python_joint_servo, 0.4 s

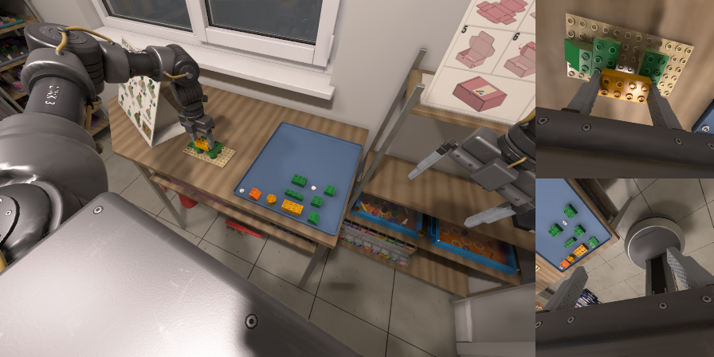R joints 135 22 -130 115 -41 32 -157, 467 -132 287, -5 21 -98, -32 -93 -19, 110. L joints 99 59 -122 79 -67 9 -65, 507 550 67, 0 0 -100, 8 -100 0, 62. Torso joints 712. Camera 114 37 620, 53 31 -79, 51 -86 0
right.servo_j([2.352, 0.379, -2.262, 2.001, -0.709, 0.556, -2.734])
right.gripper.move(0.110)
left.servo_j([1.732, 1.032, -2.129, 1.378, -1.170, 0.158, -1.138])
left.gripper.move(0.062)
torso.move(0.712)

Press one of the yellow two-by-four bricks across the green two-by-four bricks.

right.servo_j([2.349, 0.373, -2.263, 1.992, -0.709, 0.561, -2.736])
left.servo_j([1.703, 1.022, -2.130, 1.356, -1.145, 0.163, -1.145])
left.gripper.move(0.052)
